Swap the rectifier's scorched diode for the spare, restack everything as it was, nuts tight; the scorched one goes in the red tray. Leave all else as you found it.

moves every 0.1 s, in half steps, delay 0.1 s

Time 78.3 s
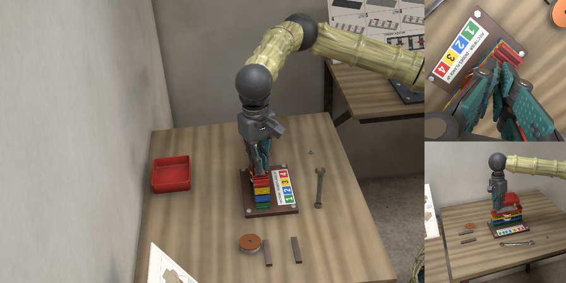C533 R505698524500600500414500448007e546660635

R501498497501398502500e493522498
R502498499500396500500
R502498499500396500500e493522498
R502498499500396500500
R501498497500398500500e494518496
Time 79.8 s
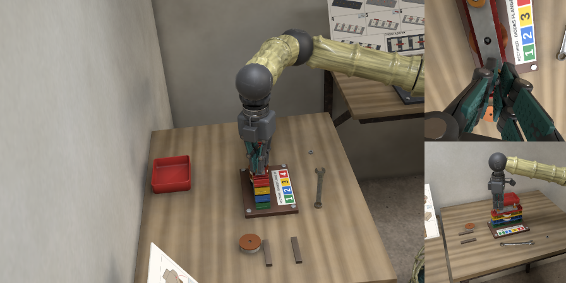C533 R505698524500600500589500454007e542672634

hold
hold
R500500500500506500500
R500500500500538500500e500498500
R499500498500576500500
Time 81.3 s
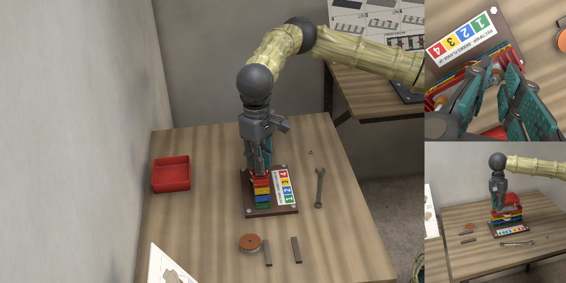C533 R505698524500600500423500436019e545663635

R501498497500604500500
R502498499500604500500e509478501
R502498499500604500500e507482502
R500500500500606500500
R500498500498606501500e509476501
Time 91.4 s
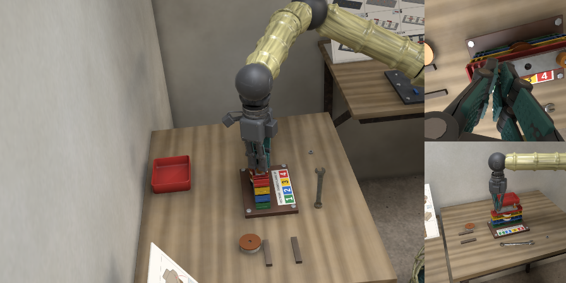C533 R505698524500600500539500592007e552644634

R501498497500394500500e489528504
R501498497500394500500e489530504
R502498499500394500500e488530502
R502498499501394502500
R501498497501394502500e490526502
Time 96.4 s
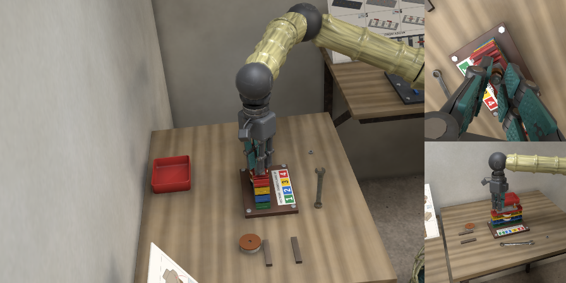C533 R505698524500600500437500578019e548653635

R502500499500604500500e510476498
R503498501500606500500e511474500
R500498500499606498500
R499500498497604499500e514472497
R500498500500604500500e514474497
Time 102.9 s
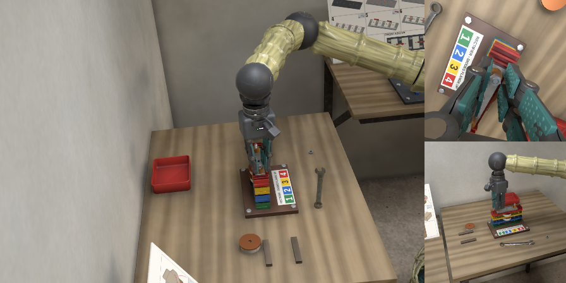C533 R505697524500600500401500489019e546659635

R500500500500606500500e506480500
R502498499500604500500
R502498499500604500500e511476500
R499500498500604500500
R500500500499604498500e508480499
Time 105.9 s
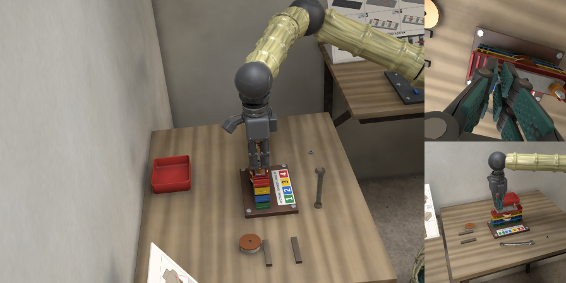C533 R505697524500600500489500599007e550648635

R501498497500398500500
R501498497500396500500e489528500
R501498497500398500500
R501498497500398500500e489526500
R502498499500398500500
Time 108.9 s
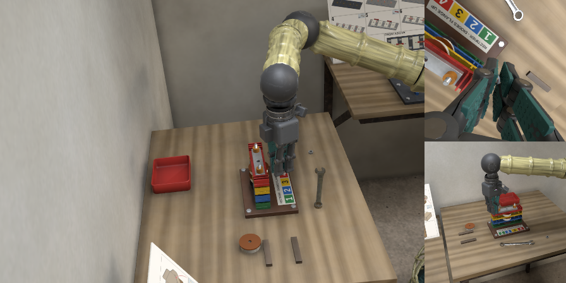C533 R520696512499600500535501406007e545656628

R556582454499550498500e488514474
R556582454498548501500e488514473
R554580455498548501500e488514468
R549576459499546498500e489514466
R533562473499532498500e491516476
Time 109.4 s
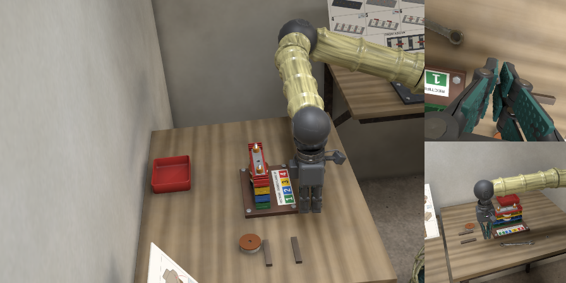C533 R535718499499600500489500401007e542659620

R519548487500516500500
R507534495
R501524497
hold
R502502499
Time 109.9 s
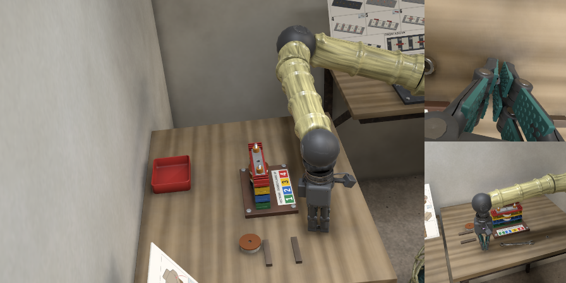C533 R538728496500600501478501402007e541662615

hold
hold
R500500500500500500540
R500500500500500500540
R500500500500500500540
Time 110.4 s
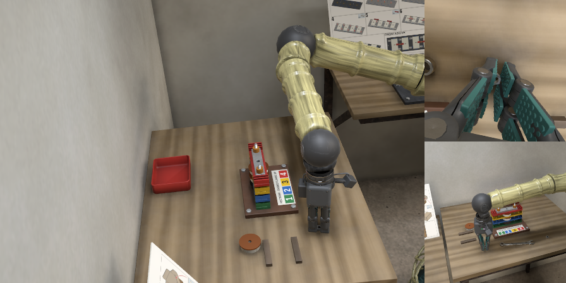C533 R538728496500600500478500402017e541662615

R500500500500500500525
hold
hold
R500498500
R500486500
R499468503500504500500
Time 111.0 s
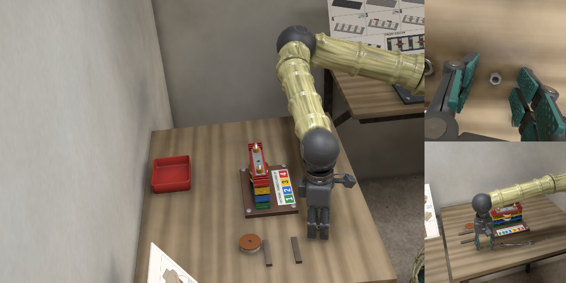C533 R538728496500600500478500402052e541662616

R488446515500518500500e511476517
R475430531500536500500e515472531
R465420543500548500500e521464539
R460416547500554500500e523458540
R460416547500556500500e526456537
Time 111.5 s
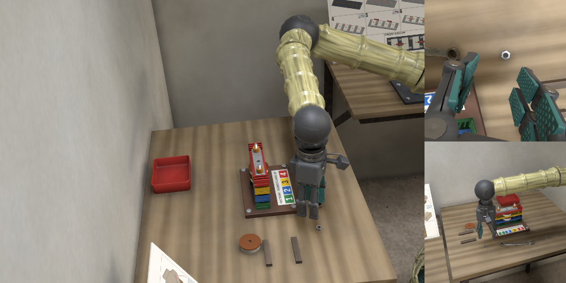C533 R533713502500600500456500410052e544655622

R458418547500556500500e528458535
R457422552500558500500e528462535
R452430556500560500500e526466535
R443454566500558500500e522480541
R435480573500556500500e518494544
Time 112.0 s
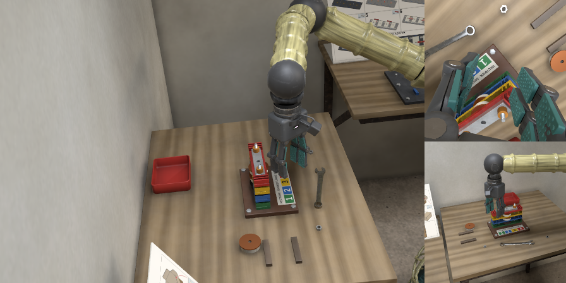C533 R521692516500600500415500447052e551644632

R436496575502554499500e516500543
R442500568502548499500e514502538
R462506546501538502500e510502526
R479514525501526502500
R490510508500512500500
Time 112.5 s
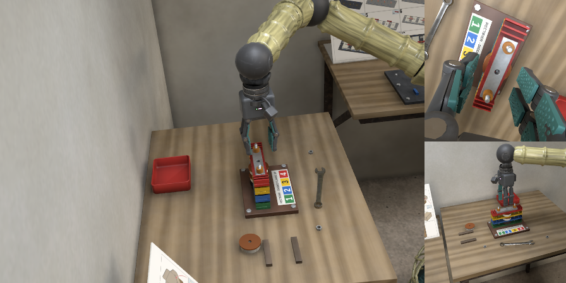C533 R506690534500600500400500492052e555644643

hold
R502500499
hold
R502502499
R500510500
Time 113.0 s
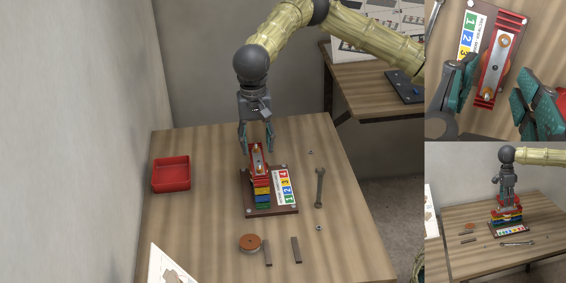C533 R505691535500600500400500497052e556644644

R501520502
R501534502
R500544500e492520507
R500544500e491520505
R502536499e495514504
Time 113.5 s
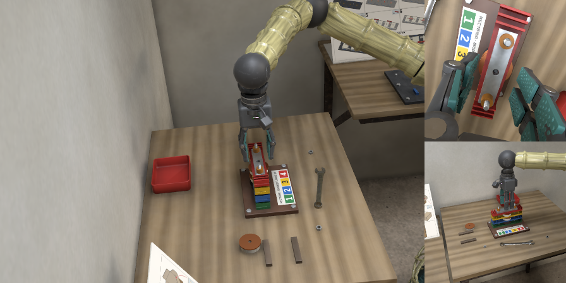C533 R505698536500600500400500497052e555647645

R502526499e496510501
R501518497e496508501
R500510500e498504501
Re500502500
hold
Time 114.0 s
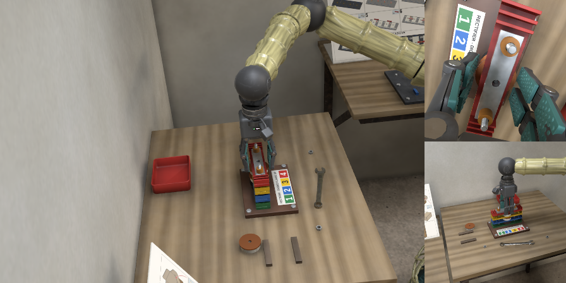C533 R505705536500600500400500497052e554649645

hold
R501500497501500502460
R501500497501500502460
R500498500500500500460
R500498500500500500490
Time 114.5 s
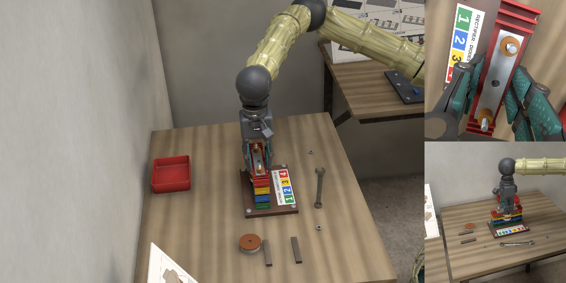C533 R505705536500600500400500497037e554649645

R500498500500500500490
R502498499500500500490
hold
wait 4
R500488500
R500474500
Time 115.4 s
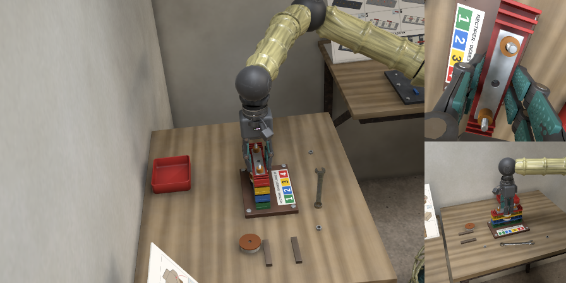C533 R505705536500600500400500497038e554649645

R502456499
R502442499e506482493
R504440505e508482499
R508448516e512484510
R518464538e519492534
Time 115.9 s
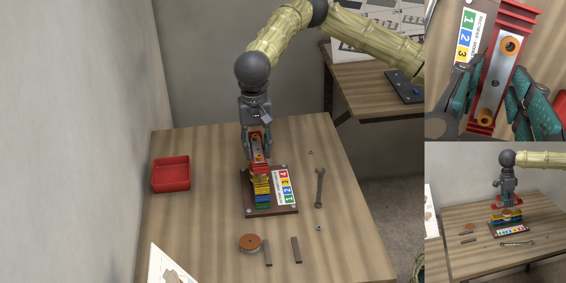C533 R505694536500600500400500497038e556645645

R528480558e526500554
R533490571e531508567
R534494575e534512570
R535500577e536516570
R534510575e536522570
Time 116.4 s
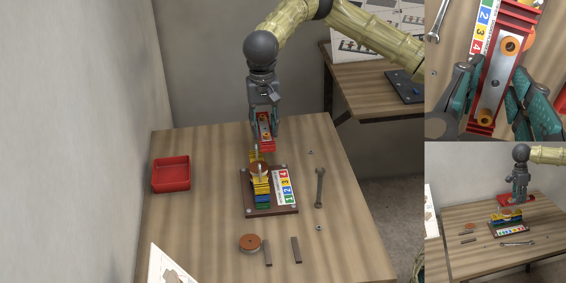C533 R512689552499600499400499497038e563646660

R531528567e532528565
R527546561e528532558
R524556553e524538553
R523560551
R522562549
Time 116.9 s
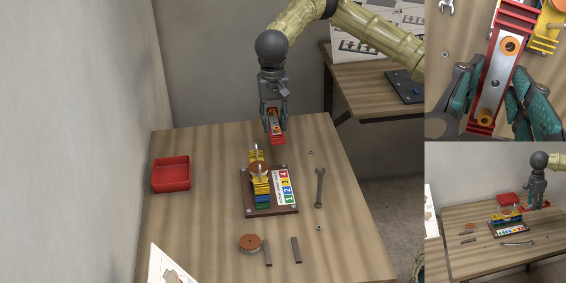C533 R520699570500600500400500497038e571654677

R522560549
R522560549
R522560547e529544545
R520556544e528542541
R518550536e522536530
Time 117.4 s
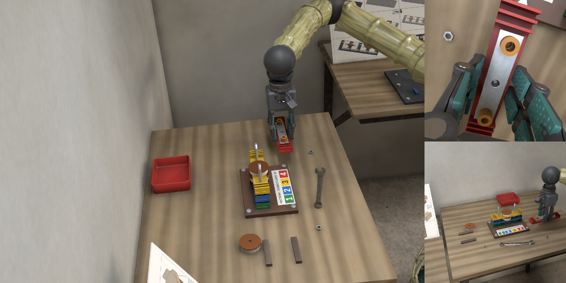C533 R526717583500600499400500497038e580665691

R511536519
R504528505
R500520500
R502514499
hold
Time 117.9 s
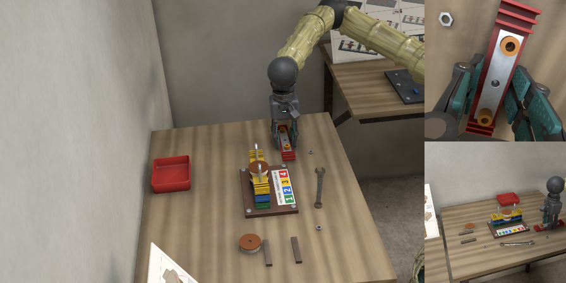C533 R528727589500600500400500497038e583671695

R501498497
hold
hold
R500500500500500500514
hold
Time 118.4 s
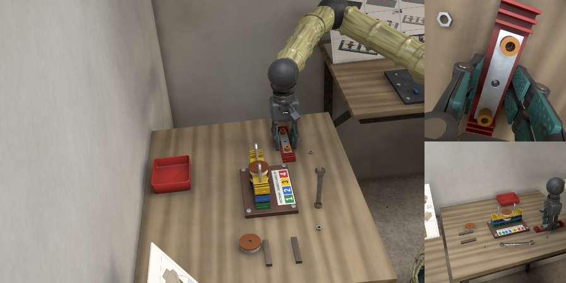C533 R528728589500600500400500497038e583671695

hold
hold
R502498499
R502482499
R501464497
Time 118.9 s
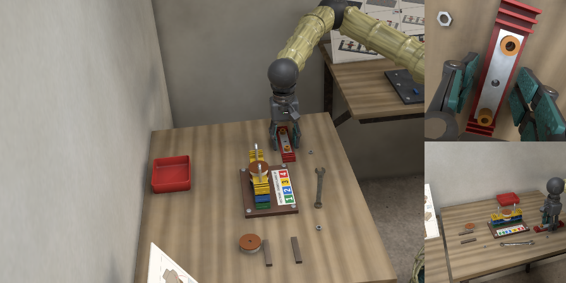C533 R528728589500600500400500497052e583672696

R496446489
R487432475
R474426452e466456453
R463424435e453452436
R457424424e449448425
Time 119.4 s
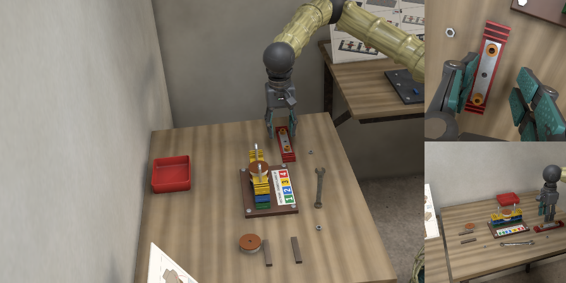C533 R524711582500600499400500497052e579664690

R457420424e452446422
R457420424e458446420
R457428424e462452420
R454454421e459464417
R454482421e458476420
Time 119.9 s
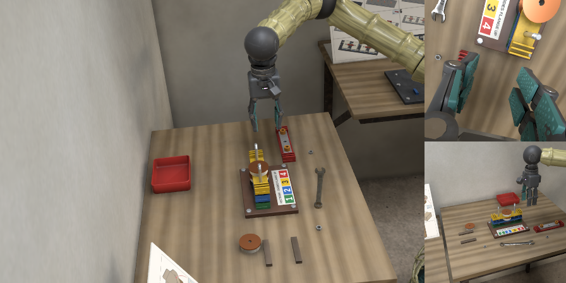C533 R512691561500600500400500497052e567650669

R463502435e466488438
R475510456e478498459
R489508481
hold
hold
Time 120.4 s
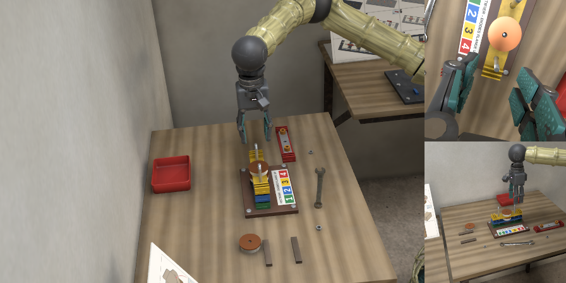C533 R504691548500600500400500497052e560646654

hold
R500512500
R500528500
R500548500
R500564500e489526506
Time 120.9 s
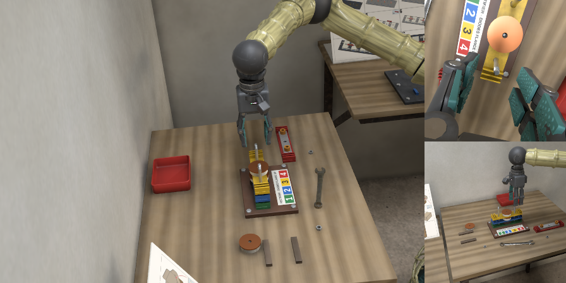C533 R504695549500600500400500497052e559647655

R499574498e488532507
R499572498e489530506
R502560499e491526503
R502546499
R500534500
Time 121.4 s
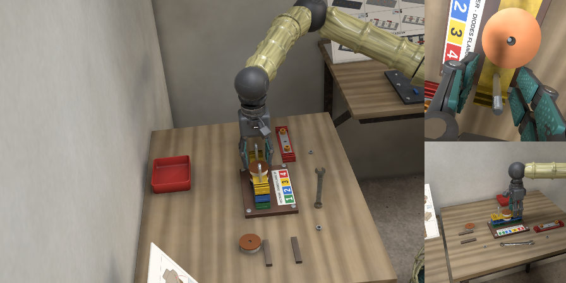C533 R504713549500600500400500497052e557655656

R500524500
R500512500
hold
hold
R502498499500500500460
R502498499500500500460
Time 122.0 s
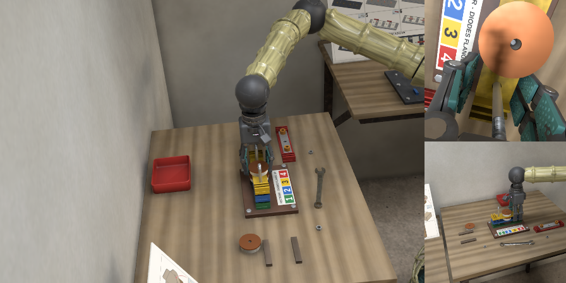C533 R504718549500600500400500497052e556656657

R500498500500500500460
R499500498500500500462
hold
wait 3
R500486500
R500472500
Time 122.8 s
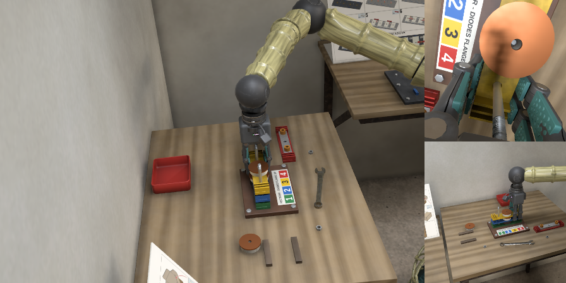C533 R504718549500600500400500497038e556656657

R501450497e506486498
R501434497e506484498
R502424499e508478497
R502422499
R501424497
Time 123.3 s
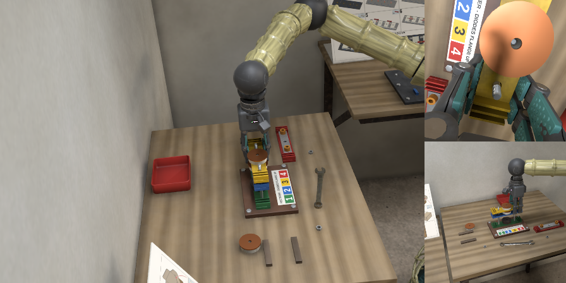C533 R504706549500600501400500497038e558652656

R503432501
R501446519e512488510
R500460540e515502529
R498474565e524510547
R499484579e530514559
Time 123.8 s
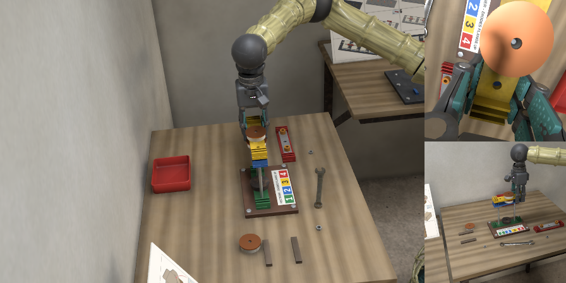C533 R504690553500600501400500497038e561647657

R500492587e532520565
R498494588e534520564
R498500588e535524562
R499506585500500500500e534528558
R499528573
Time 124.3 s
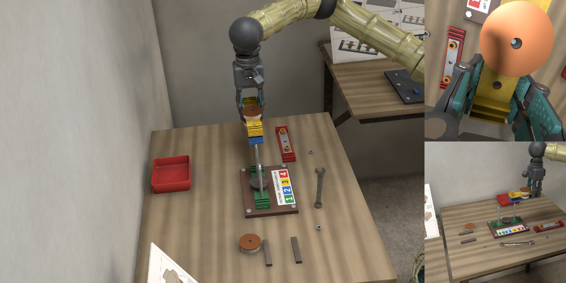C533 R503689576500600500400500497038e570652674

R498550558
R498568546
R499574539
R500576536e515546535
R500574536
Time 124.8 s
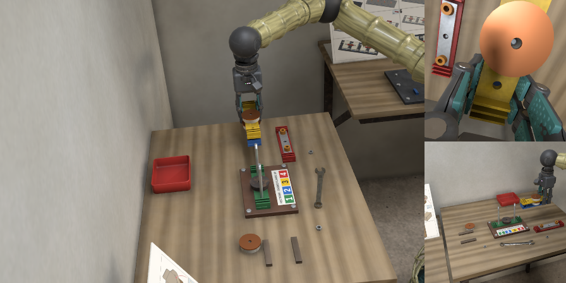C533 R503705592500600501400500497038e576661685

R500570534
R501562527
R501546515
R502532506
R502520499
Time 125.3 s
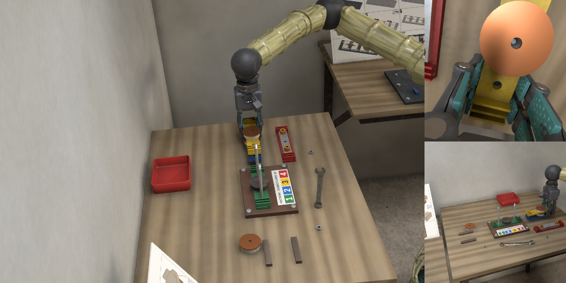C533 R502724601500600501400500497038e579670692

R501512497e500516504
R502504499e502512506
R502502499
hold
hold
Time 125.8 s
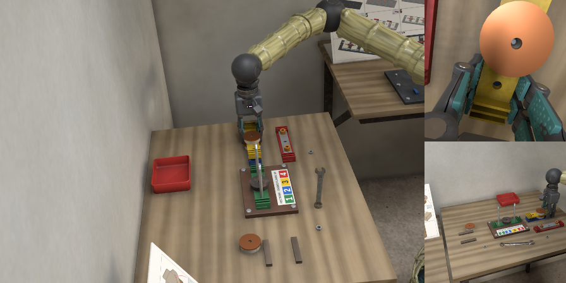C533 R503728601500600499400500497038e580673693

R501496497500500500500
hold
hold
hold
hold
hold
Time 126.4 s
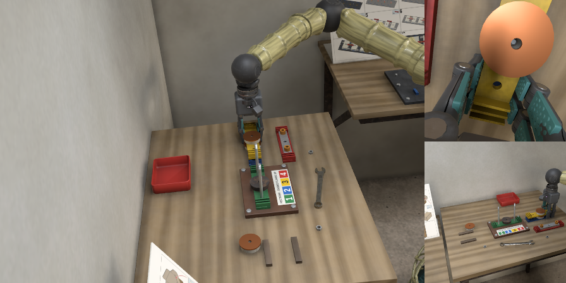C533 R503728601500600499400500497038e579672693

hold
hold
R502498499500500500526
hold
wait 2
R500498500
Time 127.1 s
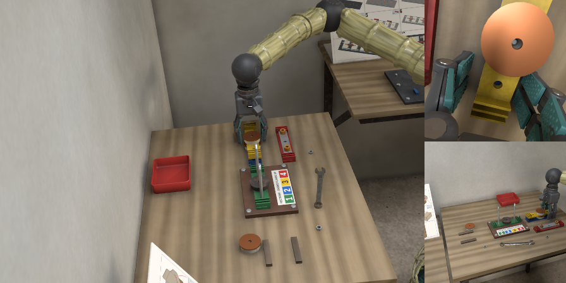C533 R503728601500600499400500497064e579672693

R500484500503500501500
R501466497
R501448497
R500438496
R501436478500498500500e489476483
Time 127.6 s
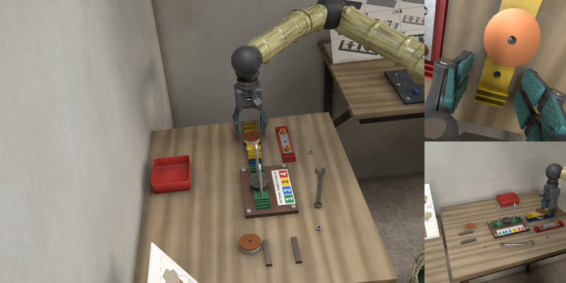C533 R503719601500600500400500497064e580670692

R502440452500494500500e478472470
R502442425500492500500e466464453
R504442407502490499500e458458439
R506442400502488499500e455456431
R505444398500488500500
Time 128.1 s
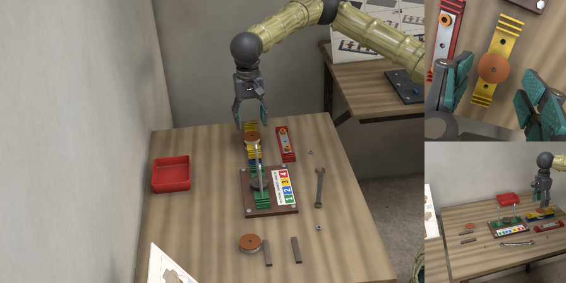C533 R503703583500600500401500490064e573661682

R503444399498488501500
R503446399500488500500e463458424
R504452396500488500500e464464419
R504464394500488500500e466468419
R504488396498488501500e467478421
